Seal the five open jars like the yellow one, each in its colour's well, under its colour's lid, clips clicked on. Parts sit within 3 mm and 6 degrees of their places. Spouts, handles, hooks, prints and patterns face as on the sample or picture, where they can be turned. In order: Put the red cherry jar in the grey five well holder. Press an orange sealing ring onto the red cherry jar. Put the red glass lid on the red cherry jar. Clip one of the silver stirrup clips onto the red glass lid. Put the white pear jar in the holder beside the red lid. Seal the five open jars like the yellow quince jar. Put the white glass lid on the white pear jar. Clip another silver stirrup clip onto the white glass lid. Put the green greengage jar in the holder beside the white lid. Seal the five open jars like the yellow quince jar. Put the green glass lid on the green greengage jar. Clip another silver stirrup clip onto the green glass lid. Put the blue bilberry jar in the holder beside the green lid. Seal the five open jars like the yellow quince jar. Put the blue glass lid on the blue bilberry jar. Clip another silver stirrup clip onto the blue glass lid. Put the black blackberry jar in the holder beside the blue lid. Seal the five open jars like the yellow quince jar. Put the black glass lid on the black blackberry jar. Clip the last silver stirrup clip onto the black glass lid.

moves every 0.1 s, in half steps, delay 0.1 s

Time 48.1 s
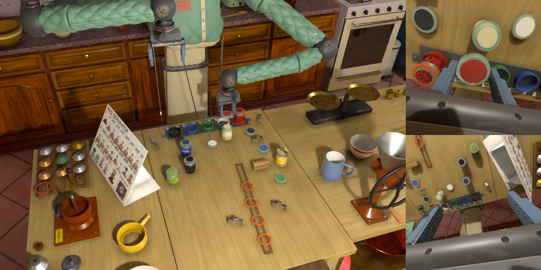C541 R466685568500600500402500478110e343648589 L536798638500600500404500472053e656716677

L576498556e551452580
L554498542
L530498524
hold
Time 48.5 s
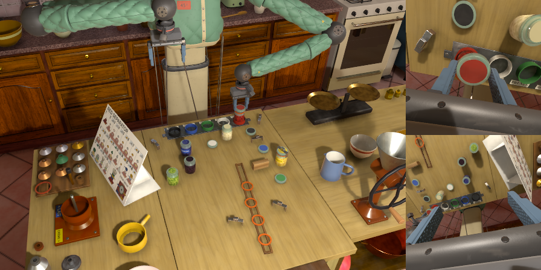C541 R466684568500600500402500478110e343648589 L551798648500600500404500472053e664708691

hold
hold
L499496502
L497502512
